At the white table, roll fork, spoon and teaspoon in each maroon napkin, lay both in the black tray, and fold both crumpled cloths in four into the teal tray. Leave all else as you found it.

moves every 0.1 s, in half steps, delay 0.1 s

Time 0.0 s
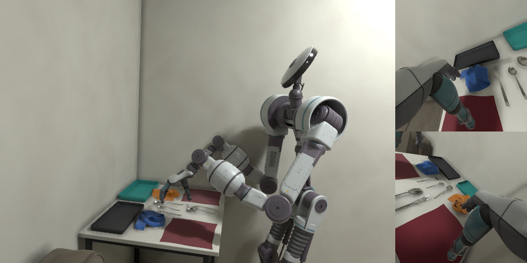C508 R513634695500600500403499475119t521486652i530630654m506630655e629641684 L480635585500600500597500526119t521513652i530370654m506370654e597621533

hold
L502500499
R497500497 L502500496 B501500498
R498500494500498500500 L505500493500498500500 B501501496
R496500493 L507500489 B502502493
R495500491500496500500 L508502485500496500500 B502502491
R494498487500496500500 L510500481500496500500 B503503489
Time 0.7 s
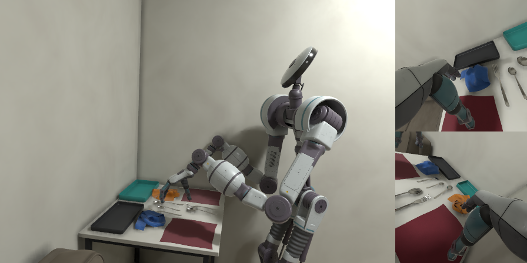C508 R513634695500600500403500475119t521486652i530630654m506630655e629641683 L480635585500600500597500525119t521513652i530370654m506370654e597621532

R493500485500494500500 L510500481500494500500 B504503488
R491500484500494500500 L513500478500494500500 B505503486
R492502481500494500500 L513500476500494500500 B505504484
R492502481500494500500 L516500473500494500500 B505505482
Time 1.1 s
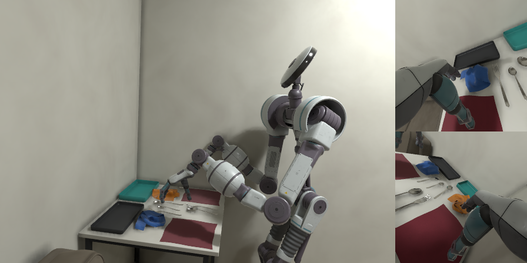C508 R513634695500600500403500475119t521486652i530630654m506630655e628641682 L480635586500600500597500526119t521513652i530370654m506370654e595622530

R492500478500492500500 L518500469500492500500 B505505481
R491498477500492500500 L521500466499492498500 B506505480
R488500476500492500500 L520500468499492498500 B507505479
R486500475500492500500 L518500466500492500500 B507505477
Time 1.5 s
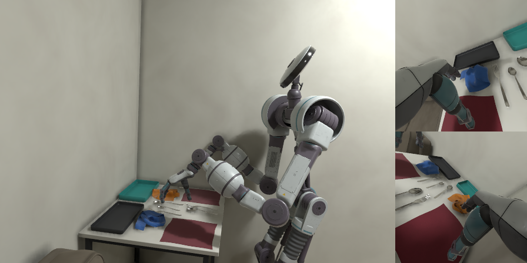C508 R514634696500600500403500475119t521486652i530630654m506630655e628641681 L480635586500600500597500526119t521513652i530370654m506370654e592623527

R487502472500492500500 L521502463500492500500e523502475 B507505476
R488500471500490500500 L524500461500490500500e522502473 B507506475
R489500472498490501500 L524498461500490500500 B507506475
R487500472500490500500 L524502461499490498500 B507506475
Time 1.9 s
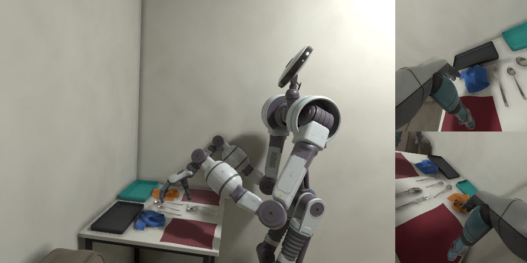C508 R514634696500600500403500475119t521486652i530630654m506630655e628641679 L480635587500600500597500525119t521513652i530370654m506370654e588624523

R487500472500490500500e485500492 L522500461499492498500 B508506475
R485500473500490500500 L521500463500490500500 B508506475
R485500470499492498500 L523502462500490500500 B508506475
R487500472500492500500 L523502462500490500500 B507506476
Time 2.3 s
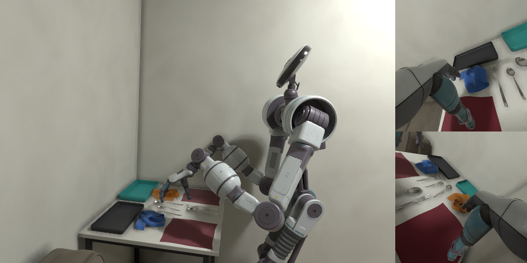C508 R514634697500600500403500475119t521486652i530630654m506630655e626641676 L479635587500600500597500525119t521513652i530370654m506370654e583625519

R488498473498492501500 L521498463500492500500 B507506476
R489500475500490500500 L523500465499492498500 B507505477
R489500475500490500500 L520500465499492498500 B507505478
R489502478500492500500 L517498467500492500500 B506505479
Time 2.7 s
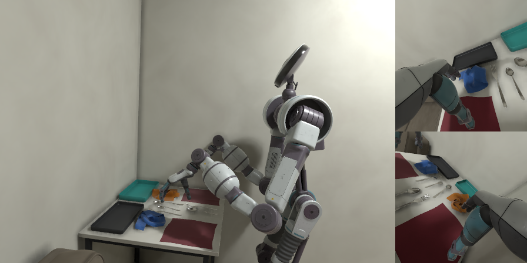C508 R514634697500600500403500476119t521486652i530630654m506630655e626641674 L479635588500600500597500524119t521513652i530370654m506370654e579625516

R489500478500494500500 L517500470500492500500e517498477 B506505481
R490498479500494500500 L518500472500494500500 B505504482
R492498481498494501500 L515500474499494498500 B505504484
R493502485498494501500 L515502477499494498500 B504504485
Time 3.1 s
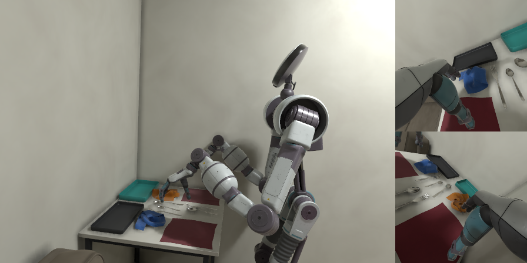C508 R514634697500600500403500477119t521486652i530630654m506630655e626641672 L479635588500600500597500524119t521513652i530370654m506370654e576625513

R492500488500494500500 L510498481500494500500 B504503487
R494500490 L510500484 B503502489
R497500490500498500500 L510500487500498500500 B503502491
R498500491500498500500 L507500489500498500500 B502502493
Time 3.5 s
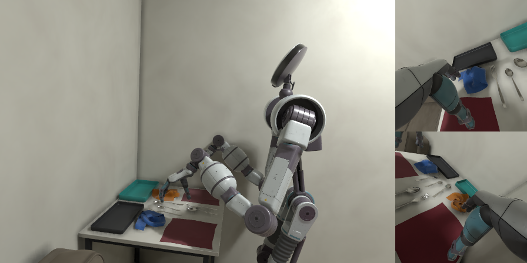C508 R515634698499600500403499477119t521486652i530630654m506630655e626641672 L479635589500600500597500524119t521513652i530370654m506370654e574625512

R498500494500498500500 L503500492500498500500 B501501495
R497500497 L502500496 B501501497
hold
hold
